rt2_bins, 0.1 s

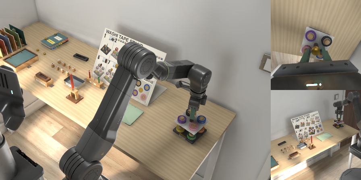R 624 -153 127, 0 0 -100, 95 31 0, 39. Base. Camera -324 -536 1126, 60 46 -66, 61 -79 1

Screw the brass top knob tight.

0 128 128 128 128 128 133 255 128 128 128
